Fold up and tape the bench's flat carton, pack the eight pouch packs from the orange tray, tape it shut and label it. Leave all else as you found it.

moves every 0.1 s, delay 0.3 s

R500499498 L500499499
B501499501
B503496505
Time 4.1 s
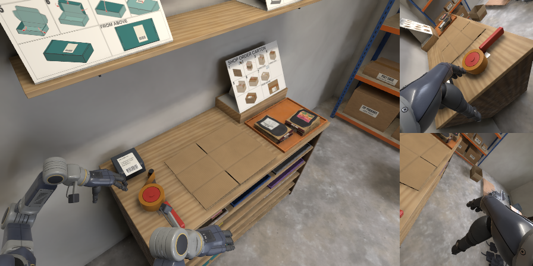C545 R507686315500600500588500548096t515488623i521606624m504606625r487607622l472604602e491670232 L414702369500600500412500452096t515512623i521394624m504394625r487393622l472396602e336705346

B505492510
R500500498 B508488515
R500500498 B511484519
L500499498 B514480524
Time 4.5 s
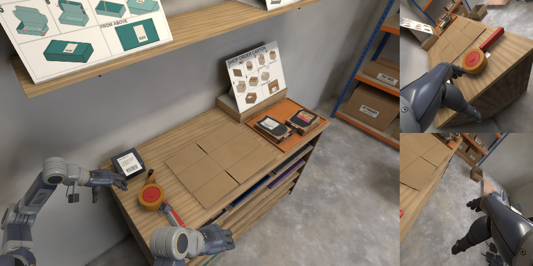C545 R507686316500600500587500549096t515488623i521606624m504606625r487607622l472604602e492670232 L413703369500600500413500451096t515512623i521394624m504394625r487393622l472396602e337705345

B516476529
B518472533
B521469537
B524466542
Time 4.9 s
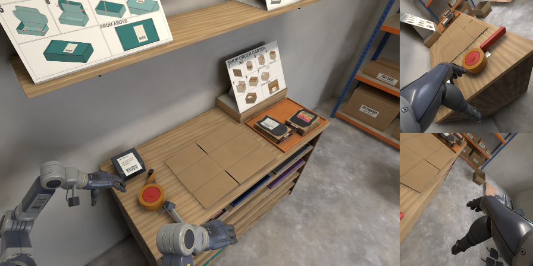C545 R511686320500600500583500556096t515488623i521606624m504606625r487607622l472604602e502670236 L413703366500600500417500444096t515512623i521394624m504394625r487393622l472396602e338705336

B527463546
B529460550
B531458553
B532455557
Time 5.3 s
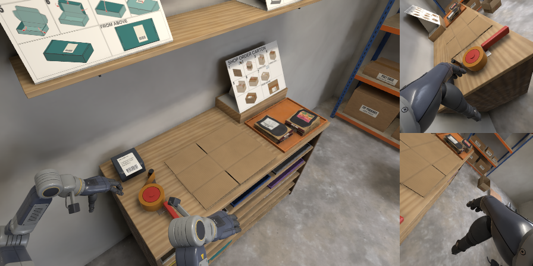C545 R514686326500600500577500564096t515488623i521606624m504606625r487607622l472604602e512670241 L412702361500600500423500436096t515512623i521394624m504394625r487393622l472396602e340705326

B534452560
B536450562
B538448565
B540446567
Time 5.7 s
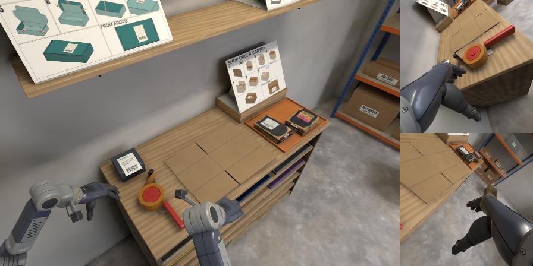C545 R518686339500600500563500578096t515488623i521606624m504606625r487607622l472604602e535670256 L411702354500600500437500422096t515512623i521394624m504394625r487393622l472396602e348705303

B541444570
B542443571
B543442573
B544442574
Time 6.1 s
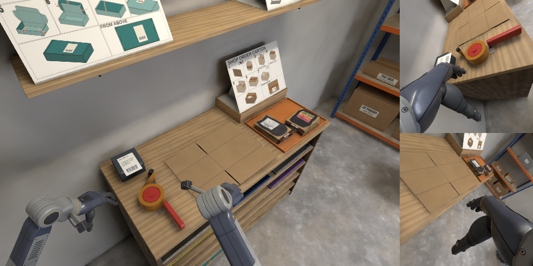C545 R521686353500600500546500589096t515488623i521606624m504606625r487607622l472604602e553670275 L413702345500600500454500411096t515512623i521394624m504394625r487393622l472396602e361705283

B544441574
B544441574
B545441575
B545441575
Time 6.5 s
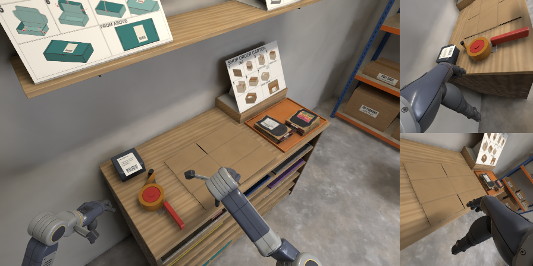C545 R520686368500600500525500597096t515488623i521606624m504606625r487607622l472604602e569670300 L416702337500600500475500403096t515512623i521394624m504394625r487393622l472396602e380705265

B544441575
B543441574
B543442572
B542443571
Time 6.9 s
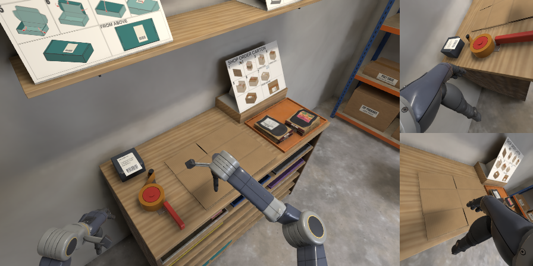C545 R516686382500600500505500600096t515488623i521606624m504606625r487607622l472604602e577670321 L421702331500600500495500400096t515512623i521394624m504394625r487393622l472396602e396705254

B541445569
B539447567
B538449565
B536450563
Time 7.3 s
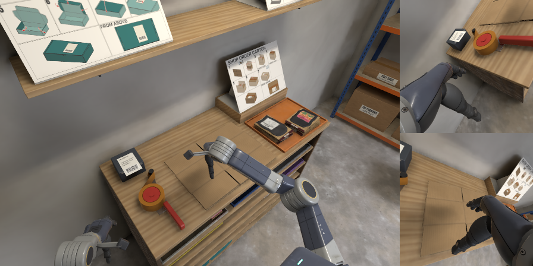C545 R509686395500600500483500599096t515488623i521606624m504606625r487607622l472604602e581670349 L427702324500600500517500401096t515512623i521394624m504394625r487393622l472396602e420705244

B535452559
B533455556
B530458553
B528460549
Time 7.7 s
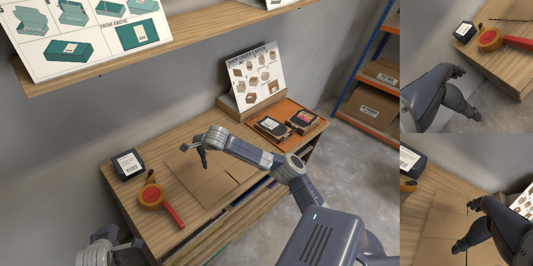C545 R500686405500600500464500593096t515488623i521606624m504606625r487607622l472604602e580670375 L433703320500600500536500407096t515512623i521394624m504394625r487393622l472396602e443705240

B526463545
B524467541
B521470537
B518473533
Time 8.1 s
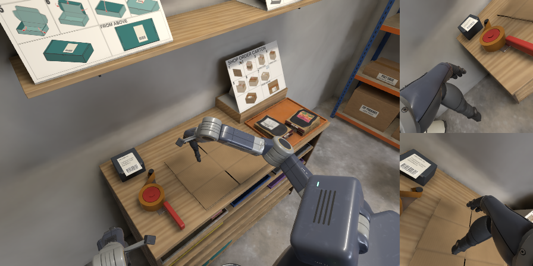C545 R491686412500600500450500586096t515488623i521606624m504606625r487607622l472604602e575670396 L439702318500600500550500414096t515512623i521394624m504394625r487393622l472396602e462705241

B515477529
B513481524
B511484519
B508488514
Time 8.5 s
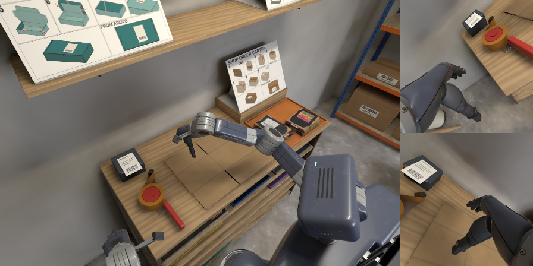C545 R484686417500600500440500580096t515488623i521606624m504606625r487607622l472604602e568670412 L444702317500600500560500420096t515512623i521394624m504394625r487393622l472396602e478705243

B505492509
B502496504
hold
hold
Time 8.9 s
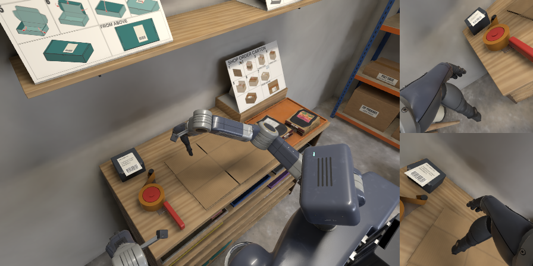C545 R481686418500600500436500577096t515488623i521606624m504606625r487607622l472604602e566670417 L446702316500600500564500423096t515512623i521394624m504394625r487393622l472396602e482705244

hold
hold
hold
R502497500 L502497500
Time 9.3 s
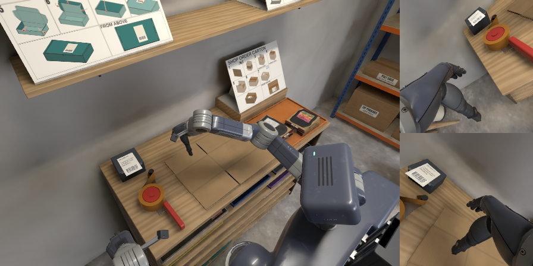C545 R481686418500600500436500577096t515488623i521606624m504606625r487607622l472604602e566670418 L446702316500600500564500423096t515512623i521394624m504394625r487393622l472396602e483705244

R502493499e499494499 L501493499e500494500
R501487499e499488499 L501487499e500488500
R501482499e499483499 L502482500e500483501
R502478500e499479499 L502478500e499479501
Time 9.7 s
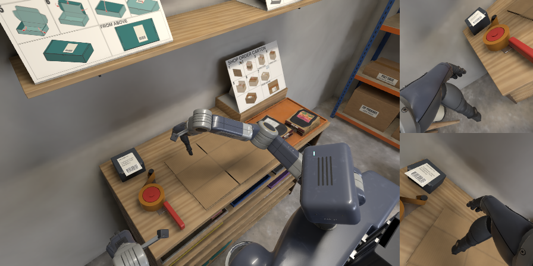C545 R481685418500600500436500577096t515488623i521606624m504606625r487607622l472604602e566669418 L446701316500600500564500423096t515512623i521394624m504394625r487393622l472396602e483704245

R502474500e499477498 L501474500e497476501
R502476500e499479498 L501476500e497478501
R501480499e499482499 L502480500e499482501
R501482500e499482500 L502481500e500482501
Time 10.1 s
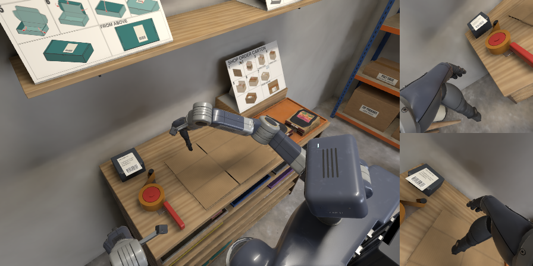C545 R482675418500600500436500577096t515488623i521606624m504606625r487607622l472604602e566660418 L446692316500600500564500423096t515512623i521394624m504394625r487393622l472396602e483695245

R501480500e499480500 L501479500e500480500
R502478500e500479500 L501478500e500479500
R502478500e500479500 L502478499e500479500
R502478500e499479499 L502478499e500479501
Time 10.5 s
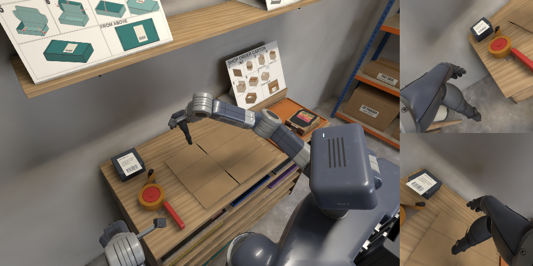C545 R481667418500600500436500577096t515488623i521606624m504606625r487607622l472604602e565652418 L446683316500600500564500423096t515512623i521394624m504394625r487393622l472396602e482686245

R502478500e499479499 L501478500e499479501
R502478499e499479499 L501478500e499479501
R501479500e499479499 L502479500e499480501
R501479500e499480499 L502479500e499480501
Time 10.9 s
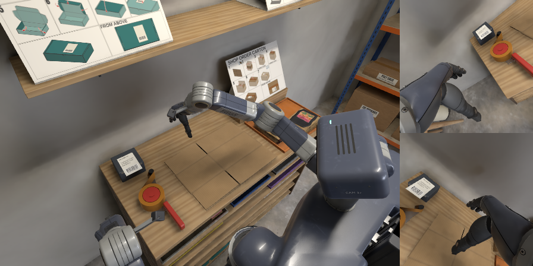C545 R481658418500600500436500577096t515488623i521606624m504606625r487607622l472604602e566645418 L446675316500600500564500423096t515512623i521394624m504394625r487393622l472396602e483679245

R502480499e499481500 L502480500e500481500
R502480499e500481500 L501480500e500480500
R502481500e500481500 L501480500e500481500
R502480500e500481500 L502479500e499480501
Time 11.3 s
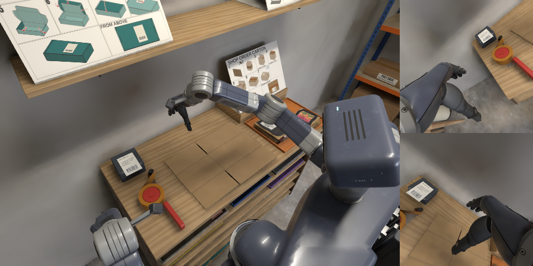C545 R481649418500600500436500577096t515488623i521606624m504606625r487607622l472604602e565635418 L446666316500600500564500423096t515512623i521394624m504394625r487393622l472396602e482670245

R502480500e499481500 L502480500e500481501
R502483500e500482501 L502483500e502483500
R502488500e500486501 L502488499e502488500
Le501494500
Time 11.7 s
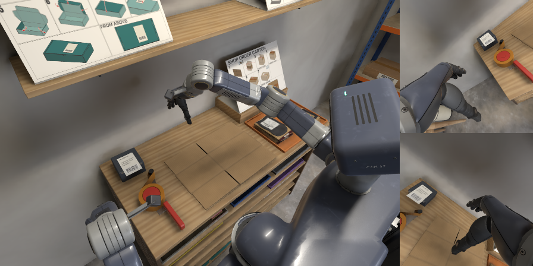C545 R481641418500600500436500577096t515488623i521606624m504606625r487607622l472604602e566627418 L446657316500600500564500423096t515512623i521394624m504394625r487393622l472396602e482661245

L501498500
R501499500
hold
hold
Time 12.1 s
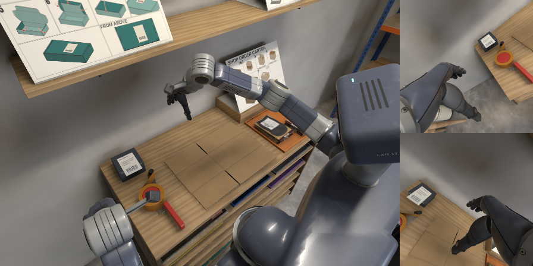C545 R481637418500600500436500577096t515488623i521606624m504606625r487607622l472604602e566621418 L446654316500600500564500423096t515512623i521394624m504394625r487393622l472396602e483656244

hold
Lt500502500i500497499m500499500
Lt500508496i500490495m500494497r500497499l500499499
Lt500516491i500483489m500487492r500490494l499494496
Lt501519487i500480485m500480486r500486491l498487490
Lt502516488i500485488m500486489r500481485l498484486
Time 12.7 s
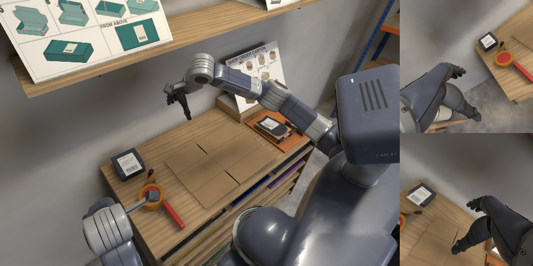C545 R481637418500600500436500577096t515488623i521606624m504606625r487607622l472604602e566621418 L446653316500600500564500423096t515513623i521394624m504394625r487393622l472396602e483656244

Lt499509492i500492492m500491492r500486489l498486486
Lt498503496m500495495l499491490
Lt497501499r500497497
Lt500500499m500498499r500499499l499497496
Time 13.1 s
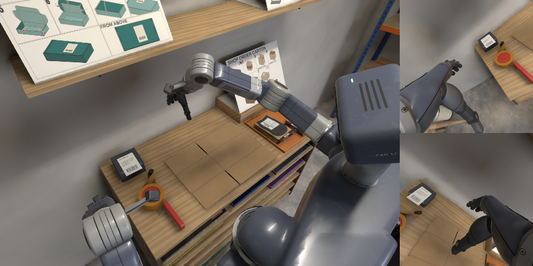C545 R481637418500600500436500577096t515488623i521606624m504606625r487607622l472604602e566621418 L446653316500600500564500423096t516533610i521373610m504375613r487378612l471385594e483656244

L501500501l499497496
L500502504500498498500
L499505509500495495500
L497509514500492492500
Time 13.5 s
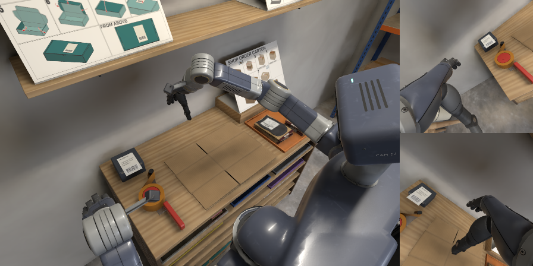C545 R481637418500600500436500577096t515488623i521606624m504606625r487607622l472604602e566621418 L446653316500600500564500423096t515536606i521370607m504369608r487369604l470377586e483656245

L496513520500490490500e485502518
L495517526499487488500e482503524
L496521531498483486500e480501528
L496525535496481486500e480500531
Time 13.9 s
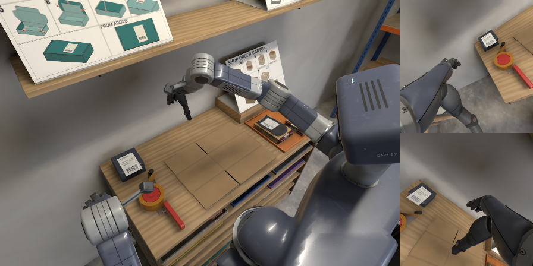C545 R481637418500600500436500577096t515488623i521606624m504606625r487607622l472604602e566621418 L445657321510600501570494429096t515536606i521370607m504369608r487369604l470376585e481655247

L498528538494479487500e480500535
L500531541492476489500e481501540
L501534543491474492500e482500545
L503535543490474495500
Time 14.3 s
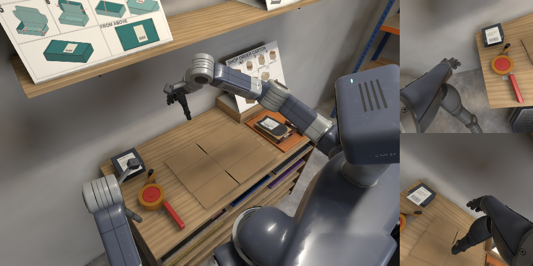C545 R481637418500600500436500577096t515488623i521606624m504606625r487607622l472604602e566621418 L443667335530595501583474450096t515536606i521370607m504369608r487369604l470376585e472656259

L506535541489474499500
L508534538489474503500
L508532536490474507500e495497547
L508528532491476510500
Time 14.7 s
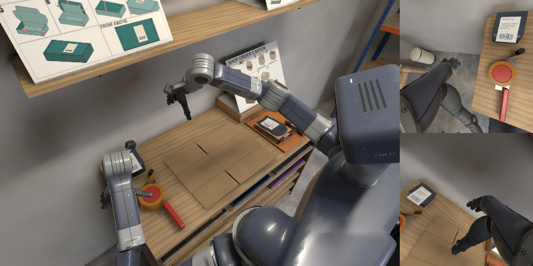C545 R481637418500600500436500577096t515488623i521606624m504606625r487607622l472604602e566621418 L443682354541591502591459489096t515536606i521370607m504369608r487369604l470376585e465656277

L508524529492479513500
L508520525494482514500e505501541
L507515522496484515500e505497534
L507511518498487515500e506498530
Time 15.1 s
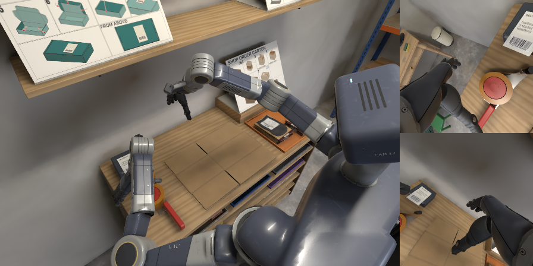C545 R481637418500600500436500577096t515488623i521606624m504606625r487607622l472604602e566621418 L446696369530595501591471529096t515536606i521370607m504369608r487369604l469376585e462656298

L506508515499490513500l500499499e507500525
L505505511500493510500e506501519
L504503507500496507500e504500513
L502501503500498504500
